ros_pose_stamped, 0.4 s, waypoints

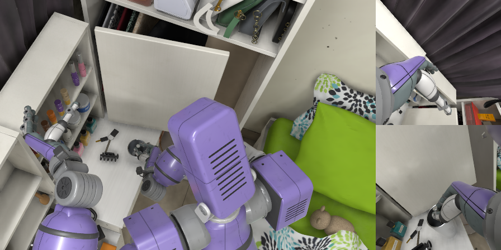R 462 53 117, 79 31 -52, 37 -93 -1, 4, tips 17 33 124, 16 59 126, 6 45 63, -10 43 56. L 400 295 711, 86 -50 -11, -43 -83 36, 96, tips 15 12 123, 21 -106 124, 4 -106 125, -13 -107 122. Camera -61 283 1484, 35 -29 -89, -45 -89 12
right_pose: {position: {x: 0.4616, y: 0.0532, z: 0.1172}, orientation: {x: -0.857, y: -0.161, z: -0.480, w: 0.093}}
right_gripper: {position: 0.0037}
right_thumb: {thumb_x: 0.0168, thumb_y: 0.0332, thumb_z: 0.1240}
right_index: {index_x: 0.0162, index_y: 0.0587, index_z: 0.1257}
right_middle: {middle_x: 0.0065, middle_y: 0.0451, middle_z: 0.0628}
right_ring: {ring_x: -0.0101, ring_y: 0.0432, ring_z: 0.0555}
left_pose: {position: {x: 0.3998, y: 0.2946, z: 0.7112}, orientation: {x: 0.744, y: -0.059, z: 0.600, w: 0.288}}
left_gripper: {position: 0.0960}
left_thumb: {thumb_x: 0.0150, thumb_y: 0.0120, thumb_z: 0.1231}
left_index: {index_x: 0.0211, index_y: -0.1056, index_z: 0.1242}
left_middle: {middle_x: 0.0039, middle_y: -0.1062, middle_z: 0.1253}
left_ring: {ring_x: -0.0126, ring_y: -0.1069, ring_z: 0.1215}

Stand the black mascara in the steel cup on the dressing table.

right_pose: {position: {x: 0.4616, y: 0.0534, z: 0.1172}, orientation: {x: -0.857, y: -0.161, z: -0.480, w: 0.094}}
right_gripper: {position: 0.0028}
right_thumb: {thumb_x: 0.0160, thumb_y: 0.0330, thumb_z: 0.1241}
right_index: {index_x: 0.0161, index_y: 0.0597, index_z: 0.1257}
right_middle: {middle_x: 0.0065, middle_y: 0.0452, middle_z: 0.0629}
right_ring: {ring_x: -0.0101, ring_y: 0.0432, ring_z: 0.0554}
left_pose: {position: {x: 0.3998, y: 0.2945, z: 0.7111}, orientation: {x: 0.744, y: -0.059, z: 0.600, w: 0.288}}
